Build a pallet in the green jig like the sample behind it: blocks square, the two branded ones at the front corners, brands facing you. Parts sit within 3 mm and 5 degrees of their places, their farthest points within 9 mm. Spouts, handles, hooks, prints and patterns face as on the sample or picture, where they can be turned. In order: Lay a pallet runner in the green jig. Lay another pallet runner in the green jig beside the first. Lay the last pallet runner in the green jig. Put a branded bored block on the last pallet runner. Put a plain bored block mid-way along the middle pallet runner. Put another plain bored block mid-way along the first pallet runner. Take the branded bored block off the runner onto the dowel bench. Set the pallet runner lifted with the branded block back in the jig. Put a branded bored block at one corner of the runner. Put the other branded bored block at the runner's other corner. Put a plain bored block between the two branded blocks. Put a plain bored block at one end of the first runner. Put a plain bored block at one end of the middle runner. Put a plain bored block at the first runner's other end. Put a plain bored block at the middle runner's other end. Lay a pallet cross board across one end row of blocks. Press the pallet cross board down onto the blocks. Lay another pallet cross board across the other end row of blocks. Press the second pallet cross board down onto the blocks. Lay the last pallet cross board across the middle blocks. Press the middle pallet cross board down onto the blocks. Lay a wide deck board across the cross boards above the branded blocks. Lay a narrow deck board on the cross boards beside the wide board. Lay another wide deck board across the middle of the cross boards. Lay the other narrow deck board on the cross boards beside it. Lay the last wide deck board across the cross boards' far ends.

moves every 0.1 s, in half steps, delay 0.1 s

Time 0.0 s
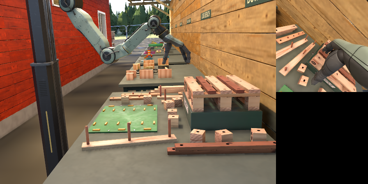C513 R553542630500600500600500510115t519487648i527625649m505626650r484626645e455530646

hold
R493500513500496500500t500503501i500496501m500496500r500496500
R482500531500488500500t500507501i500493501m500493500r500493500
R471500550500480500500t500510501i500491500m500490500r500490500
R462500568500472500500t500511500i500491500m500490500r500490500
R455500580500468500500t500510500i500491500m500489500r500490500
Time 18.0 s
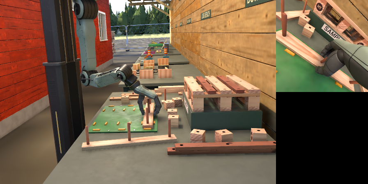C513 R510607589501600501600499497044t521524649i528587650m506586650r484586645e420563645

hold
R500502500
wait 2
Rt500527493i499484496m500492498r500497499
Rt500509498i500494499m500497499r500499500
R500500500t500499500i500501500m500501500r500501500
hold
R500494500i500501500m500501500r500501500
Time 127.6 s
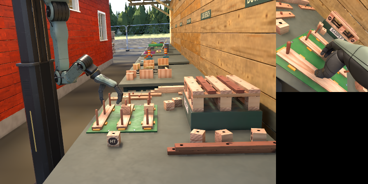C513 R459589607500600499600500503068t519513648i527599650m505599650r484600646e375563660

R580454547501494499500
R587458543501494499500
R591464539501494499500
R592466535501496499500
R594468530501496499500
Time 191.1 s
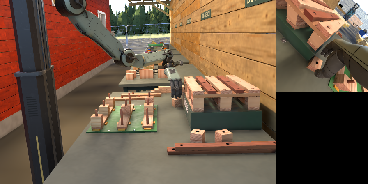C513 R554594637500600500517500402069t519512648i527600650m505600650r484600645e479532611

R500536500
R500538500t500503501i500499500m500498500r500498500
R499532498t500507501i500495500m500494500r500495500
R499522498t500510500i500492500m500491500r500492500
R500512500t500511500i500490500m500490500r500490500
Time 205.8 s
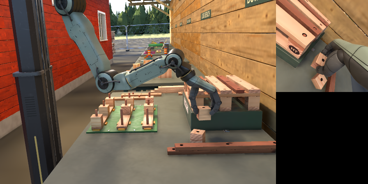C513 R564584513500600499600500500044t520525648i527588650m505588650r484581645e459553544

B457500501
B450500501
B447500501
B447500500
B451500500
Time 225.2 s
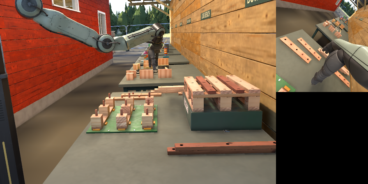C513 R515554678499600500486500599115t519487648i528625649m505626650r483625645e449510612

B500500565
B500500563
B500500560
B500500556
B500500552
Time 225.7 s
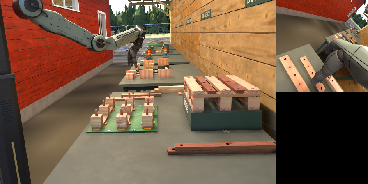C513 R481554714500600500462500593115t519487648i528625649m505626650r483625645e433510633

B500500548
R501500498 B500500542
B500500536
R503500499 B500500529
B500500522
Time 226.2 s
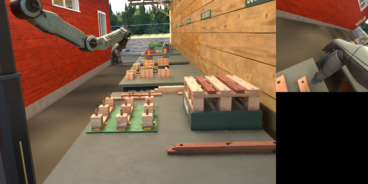C513 R453554733500600499447500585115t519487648i528625649m505626650r483625645e420510644

R503498499 B500500514
R503498497 B500500507
B503500499
B509500491
B517500481
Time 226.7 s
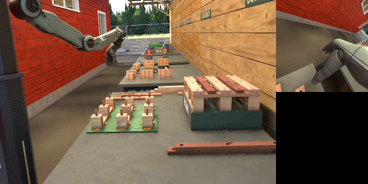C513 R448553736500600500445500583115t519487648i528625649m505626650r483625645e420510647

B526499472
R505506502 B535499464
B542498458
R504502501 B547498452
R504500499 B552497447
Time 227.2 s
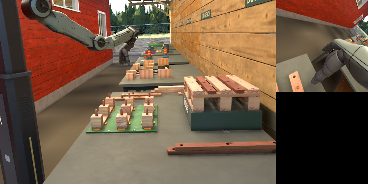C513 R482554737500600500456500590115t519487648i528625649m505626650r483625645e444510652

B556497443
B559497441
B560497440
B559496438
B558496440
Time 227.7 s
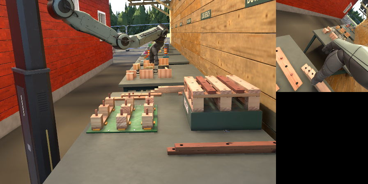C513 R540554728500600500478500597115t519487648i528625649m505626650r483625645e485510654

B556497445
B552497450
B546497453
B539498460
B532498468
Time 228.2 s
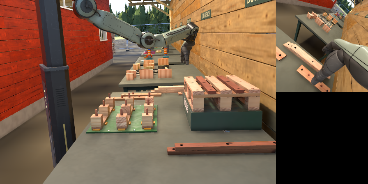C513 R590554708499600500499500600115t519487648i528625649m505626650r483625645e518510648

R494496499 B525499475
B517499485
R495498505 B508499493
hold
hold
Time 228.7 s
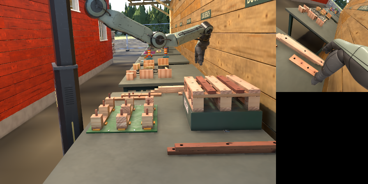C513 R605554701499600500505500600115t519487648i528625649m505626650r483625645e527510646

hold
hold
hold
hold
hold
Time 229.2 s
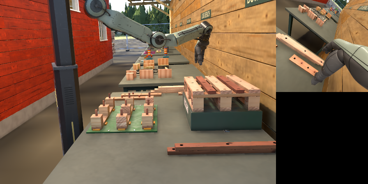C513 R605554700499600500505500600115t519487648i528625649m505626650r483625645e527510645

hold
hold
B500500500
R500506500
R500514500e500514500
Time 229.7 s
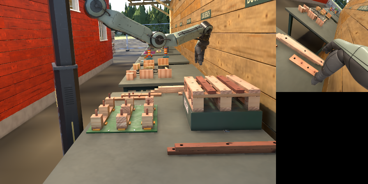C513 R605554700500600500505500600115t519487648i528625649m505626650r483625645e527511645

R500526500e500530500
R500538500e500540500
R500548500e500542500
R500552500e498542500
R500544500e500540500
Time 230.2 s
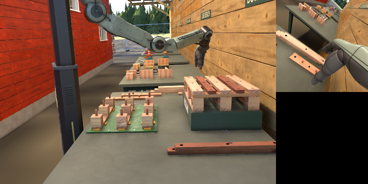C513 R605564700499600500505500600115t519487648i528625649m505626650r483625645e527521645

R500538500e500540500
R500538500e500540500
R500540500e500540500
R500540500e500540500
R498538500e500540500
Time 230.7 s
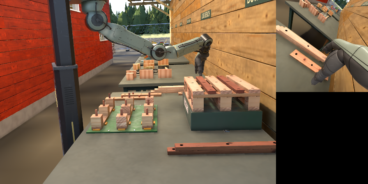C513 R605576700499600500505500600115t519487648i528625649m505626650r483625645e527532645

R498536500e500540500
R500536500e500540500
R500542500e500540500
R500538500e500538500
R500534500e500538500
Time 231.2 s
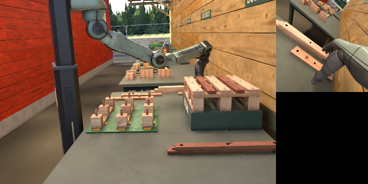C513 R605587700499600500505500600115t519487648i528625649m505626650r483625645e527543645

R500524500e502536500
R500512500e502522500
Re500504500
R500500500
hold
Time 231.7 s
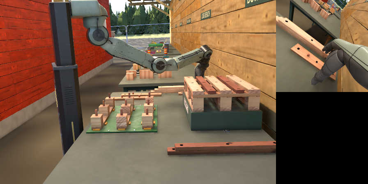C513 R605591700500600500505500600115t519487648i528625649m505626650r483625645e527548645

hold
R500504500
R502522498
R501542494
R501546494
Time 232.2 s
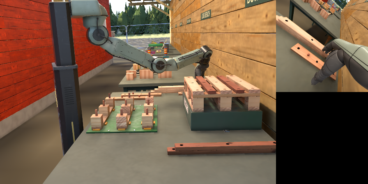C513 R605594700499600500505500600115t519487648i528625649m505626650r483625645e527549645

R502536498
R502522500
R500512500
hold
R500502500
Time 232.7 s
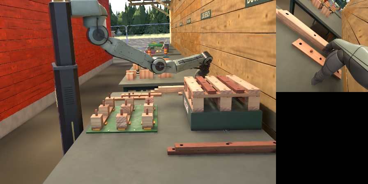C513 R605602699499600500505500600115t519487648i528625649m505626650r483625645e527550645

hold
hold
hold
R500508498500500498500
R502520498
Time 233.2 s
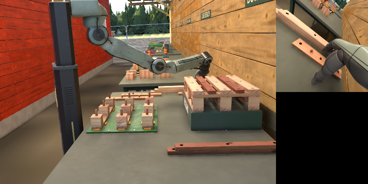C513 R605603699500600500505500600115t519487648i528625649m505626650r483625645e526550644

R500528500
R500528500
R500522500
R500514500
R500508500
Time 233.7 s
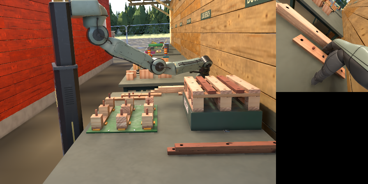C513 R605609699500600500505500600115t519487648i528625649m505626650r483625645e526550644

R500504500
R500502500
Rt500501501i500496501m500498500r501497500
Rt500504501i500492501m500495500r501494500
Rt500508501i500490501m500492500r500491500
Rt500510501i500501500m500490500r500490500
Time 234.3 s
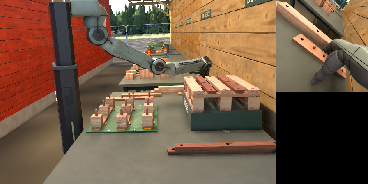C513 R605610699500600500505500600112t519490648i527619650m505622650r484621645e526550644

Rt500510501m500489500r500489500
Rt501506500m500489500r500489500
Rt500504499m500489500r500500501
Rt500503498m500489500
Rt500507499m500501500r500504500
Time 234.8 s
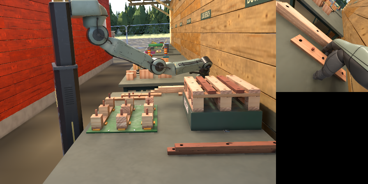C513 R605610699500600500505500600093t519502649i528622650m505606650r484610646e526550644

Rt500509500
Rt500510500r500501500
Rt500511500r500501500
Rt500509500
Rt500509500
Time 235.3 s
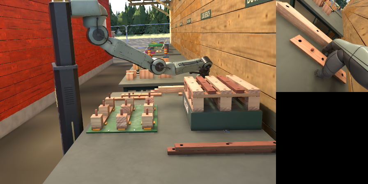C513 R605610699500600500505500600080t520516649i528622650m505608650r484613646e526550644

Rt500508500
Rt500507500
Rt500506500
Rt500506500
Rt500506500
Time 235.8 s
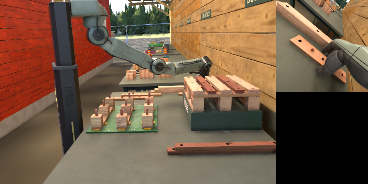C513 R605610699500600500505500600069t520527649i528622650m505608650r484613646e526550644

Rt500500499i500496501m500497500
Rt501513496i499487502m500492499r500498500
Rt502525492i499479503m500488499r500496500
Rt503527491i499481502m500490499r500495500
Ri500485500m500488499r500495500
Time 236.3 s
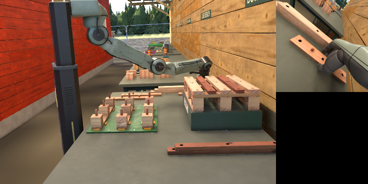C513 R605609699500600500505500600045t521542646i527608652m505604650r484610645e526550644

Rt501518494m501486498r500495500
Rt500518493m501485497r500495500
Rt500520492i500488499r500495500
Ri500488499m500485498r500495500
Rt500521492r500495500
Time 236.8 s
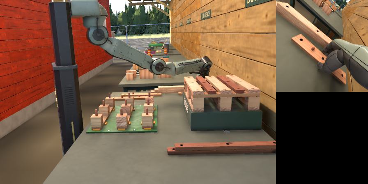C513 R605610699500600500505500600044t522541646i527606651m505603649r484602645e526550644

hold
R500494500t500523491i500487500m501484498r500497500
R500486500e498490498
R500474500e498476498
R500464500e498466498
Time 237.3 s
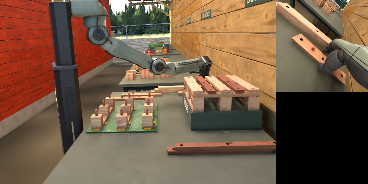C513 R605608699500600500505500600044t522541646i527605651m505602650r484600646e526548644

R500456500r500499500e498464498
R500454500e498466498
R500460500e498468498
R498466500t499524491r500497499e498468498
R500468500e498466498
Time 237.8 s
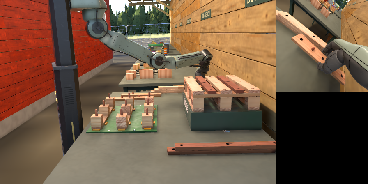C513 R605596699500600500505500600044t522541646i527605651m505602650r484600646e526539644

R500468500r500498500e500466498
R500466500e498468498
R500468500e498468498
R500468500e498468498
R500468500e498468498
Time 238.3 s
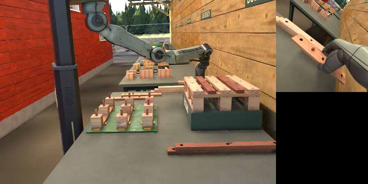C513 R605587699500600500505500600044t521540647i527605651m505602650r484600646e526529644

R500466500e498468498
R500466500e498468498
R500468500e498468498
R500468500e498468498
R500468500e498468498
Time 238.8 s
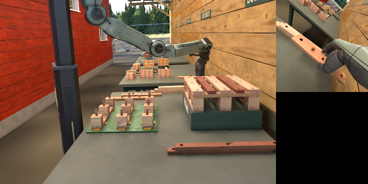C513 R605578699500600500505500600044t521540647i527605651m505602650r484600646e526520644

R500468500e498468498
R498466500e498468498
R498464500e498466498
R500464500t499524491e498464498
R500466500e500464498
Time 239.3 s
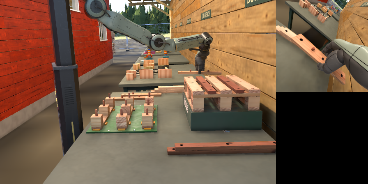C513 R605569699500600500505500600044t521540647i527605651m505602650r484600646e526511644

R500466500e500466498
R500466500e498468498
R500466500e498468498
R500466500e498468498
R500468500e498468498
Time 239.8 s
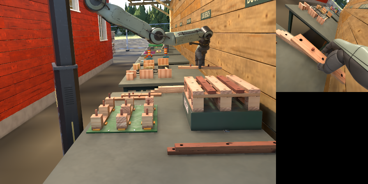C513 R605559699500600500505500600044t520540647i527604651m505602650r484600646e526502644

R500470500e498468498
R500476500e498468498
R500484500e498474498
Re498486500
hold
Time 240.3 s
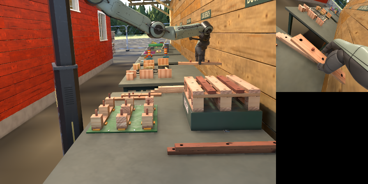C513 R605553699500600500505500600044t520540647i527604651m505602650r484600646e526494644

hold
hold
hold
B496500496
B485500488
B472501477
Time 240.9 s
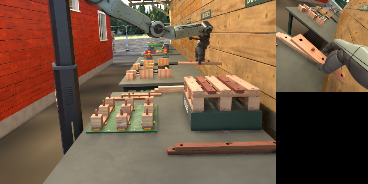C513 R605554698500600499506501600044t520540647i527604651m505602650r484600646e524494642

R492492493502502500500 B462501468
B454502462
R495494495501500498500 B449502458
B448502458
B450502461
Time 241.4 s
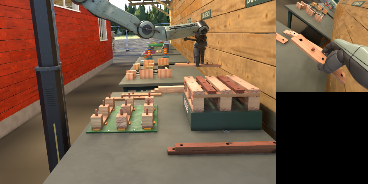C513 R591553664501600500520500598044t520540647i527604651m505602650r484600646e502495619

B456501465
B465501473
B477501481
R506504504 B490500491
hold
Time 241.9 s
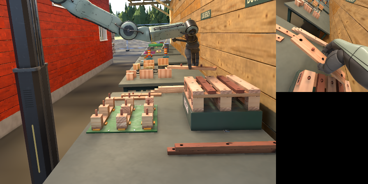C513 R577553639501600500531499595044t520540647i527604651m505602650r484600646e486496607

hold
hold
hold
hold
hold
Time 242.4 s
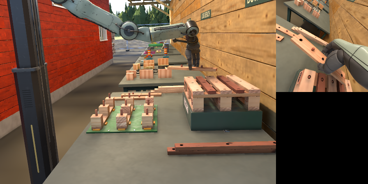C513 R578553640501600500531500595044t520540647i527604651m505602650r484600646e487495607

hold
hold
hold
R479492508500496500500
R460490517502492499500
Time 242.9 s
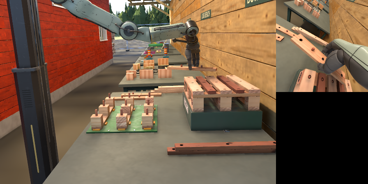C513 R577553640501600500530500595044t520540647i527604651m505602650r484600646e486497607

R442502526502486499500
R427514533500482500500
R416520534501480502500
R410522530503480501500
R407524519503478501500
